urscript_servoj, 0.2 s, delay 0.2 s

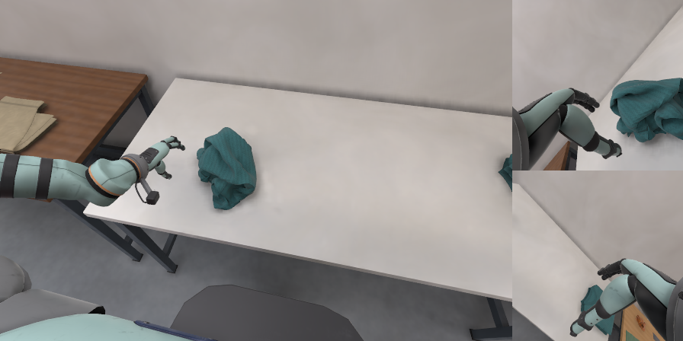R joints -50 99 93 101 142 -114 52, 304 -470 1386, 0 0 -100, 100 0 0, 81, tips 13 -10 103, 18 89 104, 3 90 105. L joints 44 87 -85 124 -14 -46 127, 429 315 978, 42 -8 -91, -89 16 -43, 70, tips 13 2 104, 18 -80 105, 4 -81 105. Torso joints 363. Base. Head 12 52. Camera 78 15 1486, 58 13 -80, 21 -98 -1
servoj([-0.8645, 1.7354, 1.6317, 1.7623, 2.4725, -1.9921, 0.9162]) # right
rq_move(0) # right
set_thumb([0.013, -0.010, 0.103]) # right
set_index([0.018, 0.089, 0.104]) # right
set_middle([0.003, 0.090, 0.105]) # right
servoj([0.7730, 1.5137, -1.4771, 2.1607, -0.2445, -0.8039, 2.2161]) # left
rq_move(33) # left
set_thumb([0.013, 0.002, 0.104]) # left
set_index([0.018, -0.080, 0.105]) # left
set_middle([0.004, -0.081, 0.105]) # left
set_torso([0.363])
set_base([0.000, 0.000, 0.0000])
set_head([0.2101, 0.9085])

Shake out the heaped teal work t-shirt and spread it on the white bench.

servoj([-0.8648, 1.7345, 1.6299, 1.7635, 2.4710, -1.9896, 0.9146]) # right
servoj([0.7220, 1.3599, -1.4717, 2.0073, -0.4143, -0.8428, 2.3300]) # left
set_middle([0.004, -0.082, 0.105]) # left
